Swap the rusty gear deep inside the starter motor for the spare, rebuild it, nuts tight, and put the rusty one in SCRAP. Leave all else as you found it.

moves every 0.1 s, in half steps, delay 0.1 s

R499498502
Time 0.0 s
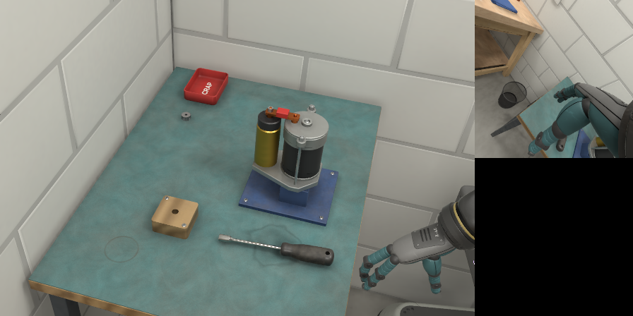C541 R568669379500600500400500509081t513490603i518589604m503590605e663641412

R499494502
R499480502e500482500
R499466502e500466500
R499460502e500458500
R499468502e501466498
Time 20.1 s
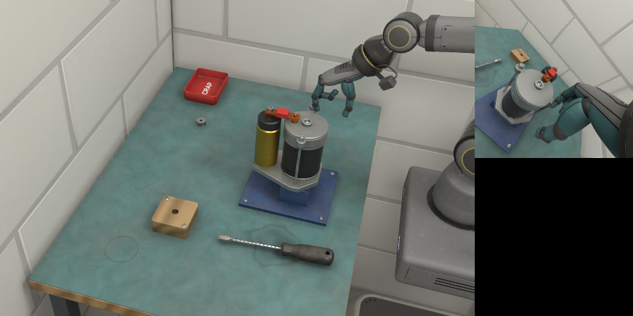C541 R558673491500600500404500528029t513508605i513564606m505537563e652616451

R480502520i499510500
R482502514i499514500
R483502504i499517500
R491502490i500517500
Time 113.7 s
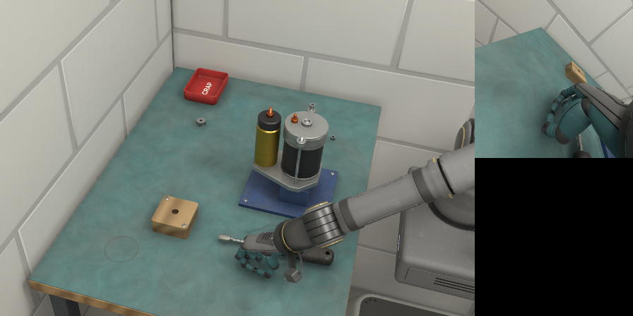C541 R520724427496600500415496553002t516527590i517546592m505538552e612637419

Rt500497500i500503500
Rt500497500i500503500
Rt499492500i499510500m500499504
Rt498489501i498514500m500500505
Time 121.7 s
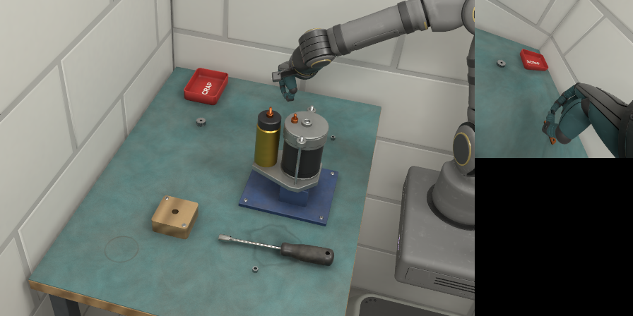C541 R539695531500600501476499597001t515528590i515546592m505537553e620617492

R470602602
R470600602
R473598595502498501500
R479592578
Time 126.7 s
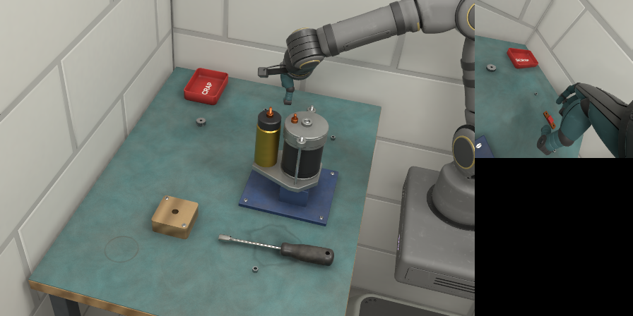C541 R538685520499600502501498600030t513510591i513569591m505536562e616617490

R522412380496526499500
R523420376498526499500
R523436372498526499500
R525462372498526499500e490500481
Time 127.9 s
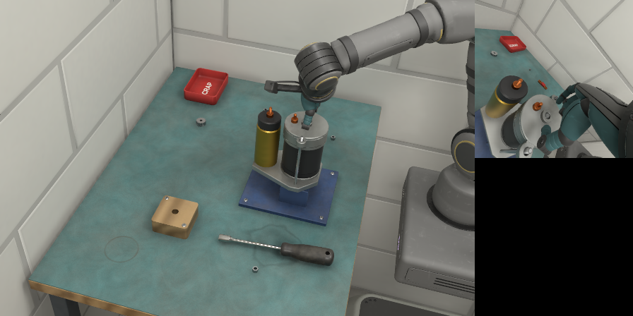C541 R546673482500600500528500596030t513510591i513569591m505536562e615614478

R499508502t500502500i500498500
R499518502t501505500i501495500
R499524502
R500524500t501505500i501495500
R499518502i500495501
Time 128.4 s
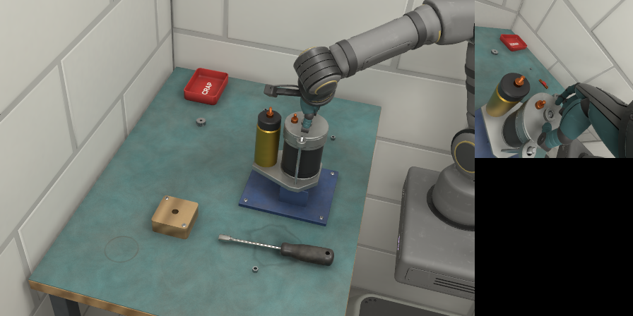C541 R545676482500600500528500596024t514514591i514565591m505536562e615615478

Ri500495501
R499504502t500502500i500495500
Ri501495500
Rt500502500i501495500
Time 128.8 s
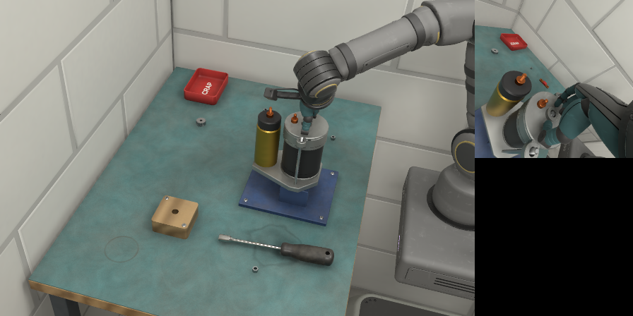C541 R546677482499600500528500596018t514517591i514559591m505536562e614615479

Rt500504500i500496501
Ri500496501
Rt500504500i500496501
Rt501504500i501496501
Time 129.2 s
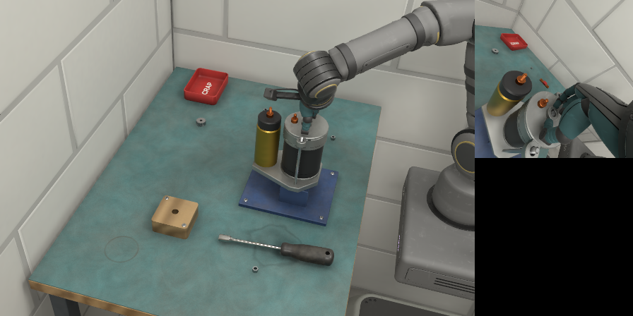C541 R545677482499600500528500596012t514520590i515554591m505536562e614615479

Rt500501500
Rt501507497i501494497m500500499
Rt501515493i502487492m500500497
Rt502521490i503482488
Rm500500497
Rt503521490i505480488m500500497
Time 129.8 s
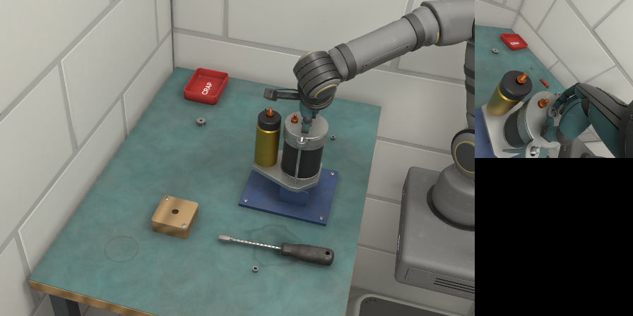C541 R545677482499600500528500596009t514523590i515553591m505536560e614615479

hold
Rm500500497
hold
hold
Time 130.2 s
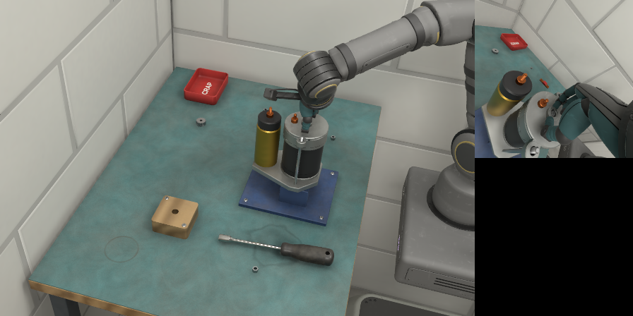C541 R545677482499600500528500596008t514524591i515553591m505536556e614615479

R499496502t503521489m500500498
R499488502
R499482502
R500476500i505480486m500501499
R500472500
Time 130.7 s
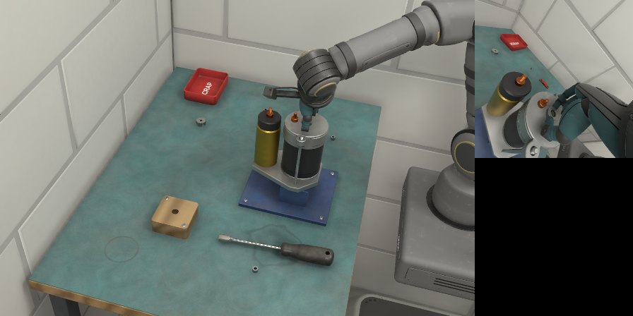C541 R545676482500600500528500596008t514524591i515553592m505536554e614615478

R500470500
R499454502
R499436502
R497412501
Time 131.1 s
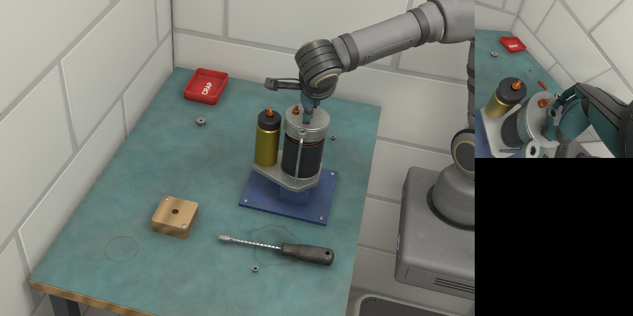C541 R545671482500600500528500596008t514524591i515553592m505537553e616614477

R490400503501498498500
R470412506501490498500
R443438510501482498500
R408468517500470500500
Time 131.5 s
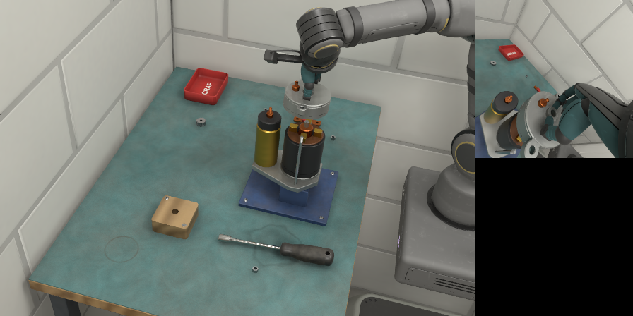C541 R543656482500600500525500597008t515524591i515553592m505537553e615614476

R383490522500462500500e410540524
R366506522500456500500e403548513
R361520523500454500500
R371544520502458501500
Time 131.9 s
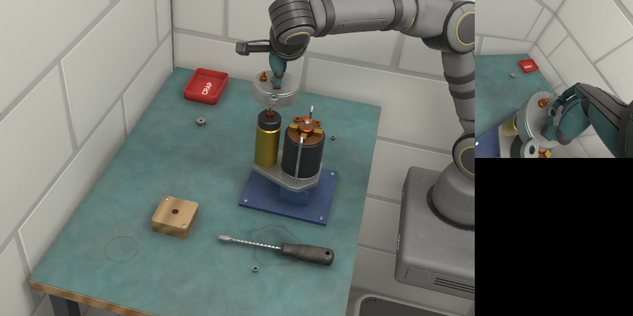C541 R526654485501600499506500600008t515524591i515553592m505537553e602620481

R384570518502462501500
R399592518501466503500
R411608516499470502500
R429622514499476502500
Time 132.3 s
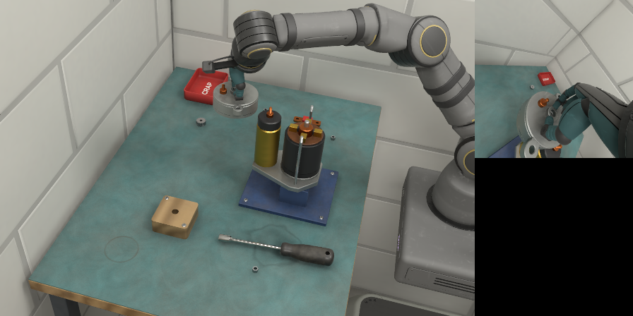C541 R508665488501600500486500599008t515524591i515553592m505537553e590628482

R448634508499482502500e469542525
R470642506499488502500e479536528
R487644501e483534528
R497646501e483534523
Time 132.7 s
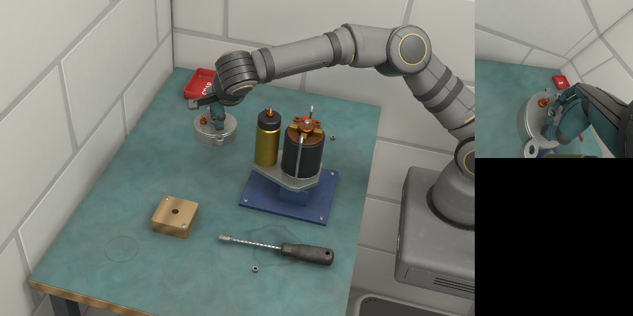C541 R500686489501600500477500597008t515524591i515553592m505537553e584635485

R502642501e480536518
R502630501e478536513
R502610501e479534509
R502580501
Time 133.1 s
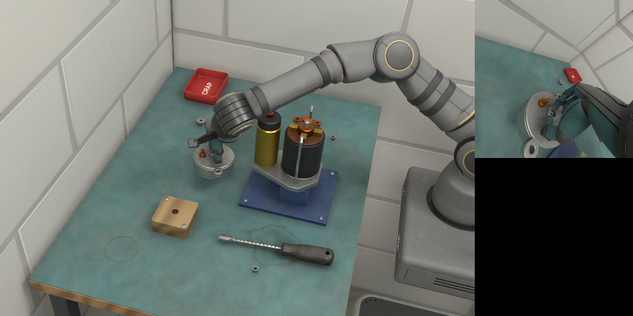C541 R499707489500600500476500597008t515524591i515553592m505537553e581641488

R502554501
R502528501t501520489i505479485m500501499
hold
hold
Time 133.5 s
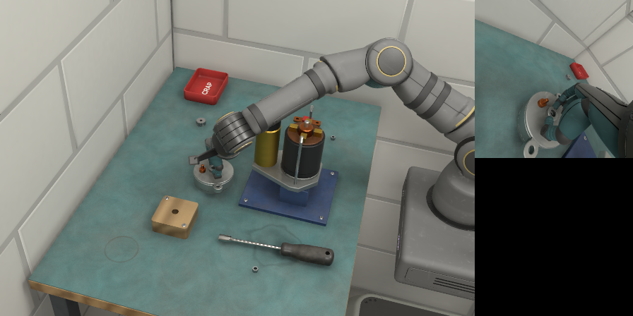C541 R499716489500600500476500597009t515524591i515553592m505538553e579644488

hold
hold
R499498502
hold
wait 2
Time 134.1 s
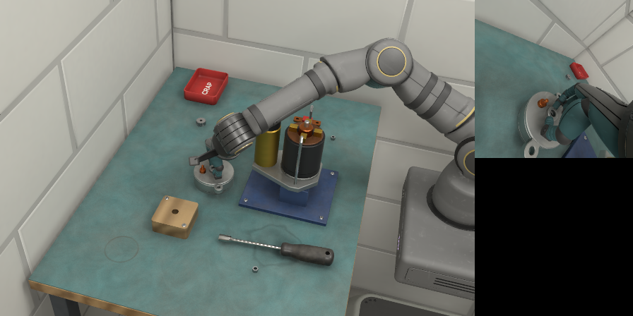C541 R499716489500600500476500597009t514524591i515553592m505538552e579644488

R500498500500500500500
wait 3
R501498503
R501500503t500511495i502488494
R501502503t501500500i500499500
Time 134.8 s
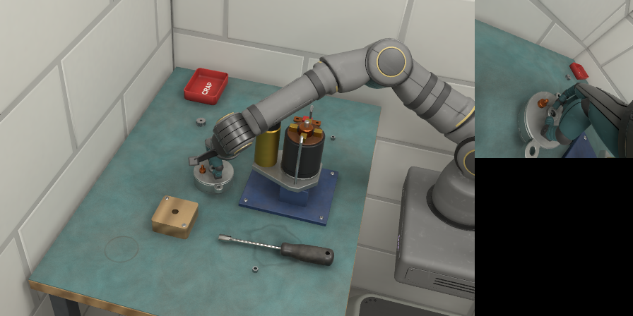C541 R499716489500600500476500597009t514524591i515553592m505538552e579644488

Rt500499500i500501500
Rt500498500i500502500
Rt500497500i500502500
Rt499497500i499503500
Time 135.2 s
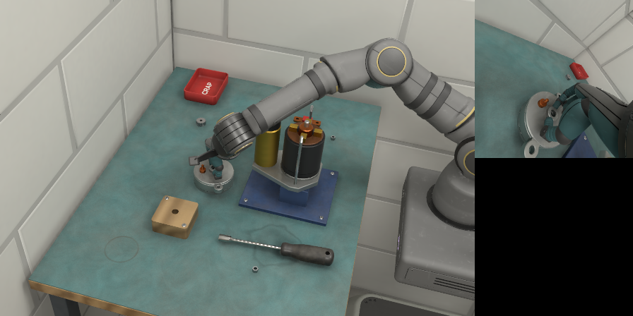C541 R499716489500600500476500597012t514522591i515554592m505538552e579644488

Rt499492499i499509499m500499504
Rt499492499i499510499m500500505
Rt499493499i499509499m500500505
Rt500498500i499506500m500500505
Ri500500501m500499505
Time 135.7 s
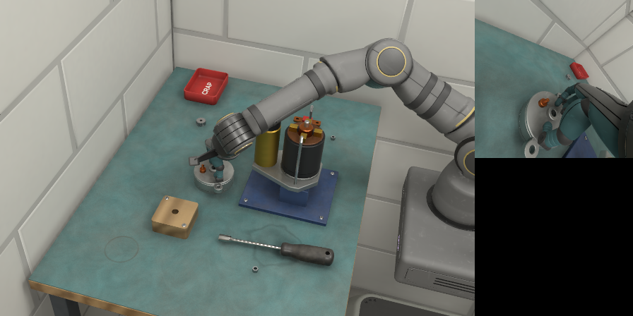C541 R499716489500600500476500597024t513514590i514563591m505538557e579644488

Rt500508499i501491498m500499503
Rt501516496i503482494m500499499
Rt502522493i504479490m500500497
R502492501t502517495i502486495
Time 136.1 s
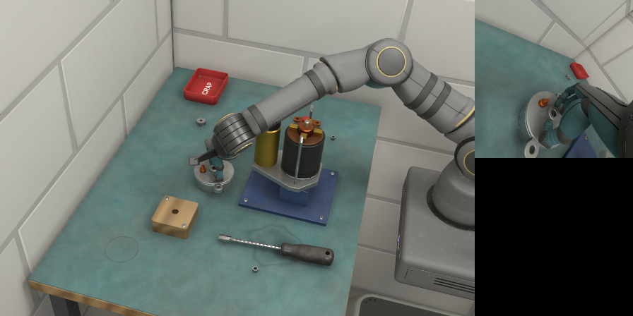C541 R499716489500600500476500597015t513520589i515557589m505537561e579644488

R502478501t500493502i498509504m500500503
R499464502t500492502i498510504
R499456502t500490501i498512503
R499462502t500495501i500504501
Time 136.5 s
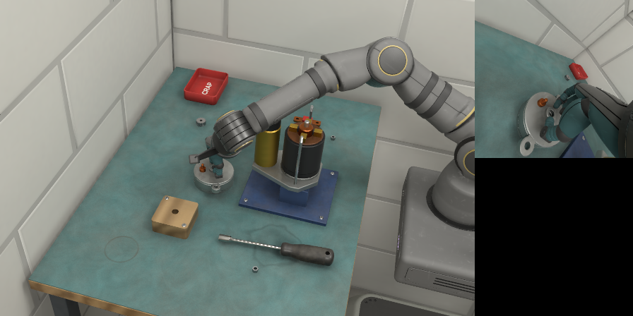C541 R499714489500600500476500597015t514520590i514559591m505537561e579643488

Rt500499500
Rt500501500i501497499
Ri500498499
hold
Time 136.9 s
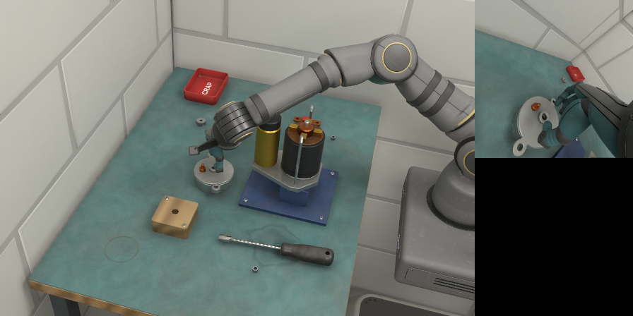C541 R499710489500600500476500597021t514516591i514563592m505537562e580642488

R500498500t500501500
hold
hold
hold
R502498501
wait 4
Rt500498503i499503505
Rt500491510i498511511
Rt502481513i499521512
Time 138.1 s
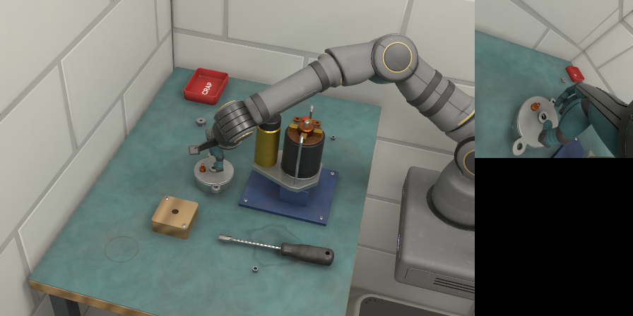C541 R499709489500600500476500597020t514517591i513563592m505537562e580642488

Rt500476509i500523507
Rt499480503i501515502
Rt498489500i501507500
hold
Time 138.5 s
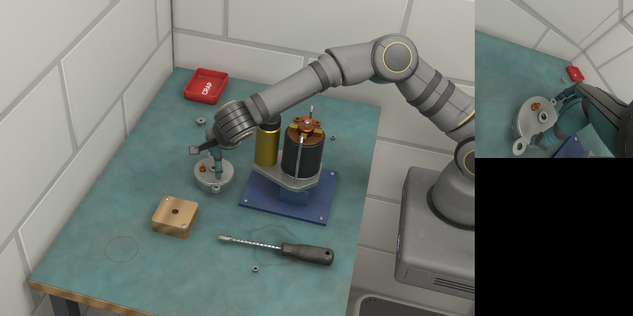C541 R499709489500600500476500597055t514494604i512588604m505537562e580642488

hold
R504472500t500507501i500498501
R513444499500498500500t500512501i500493501
R529410496500496500500t500515501i500488501
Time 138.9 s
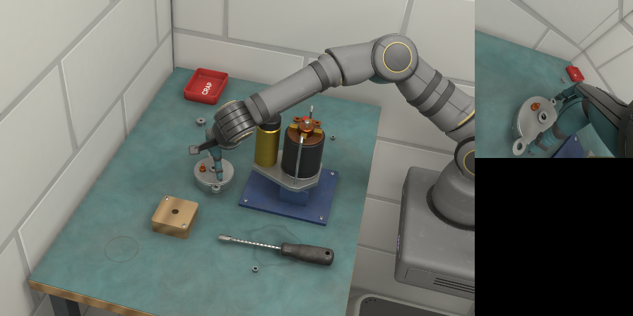C541 R500709489500600500476500597058t513491604i513587604m505537562e580641488

R545388494500492500500t500512500i500487500e558436505
R556374493500492500500t500512500i500489500e570430503
R561368491498490499500t500506500i500490500e577430499
R564368490498490499500t500506500i500495500e581432490
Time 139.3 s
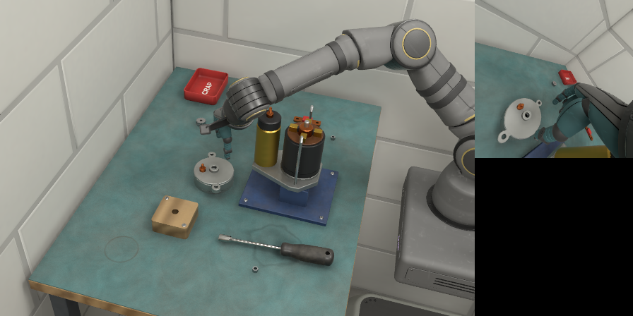C541 R505693488500600500473500596035t513507605i513573605m505537562e588632488

R568372489498488499500i500495500e587434484
R583386489501486498500t500509499i500492499m500500499e602432472
R597402487501484498500t499500500i500498500m499500500e620430453
R597432485501486498500t500507499i500492499m500500499e622438433
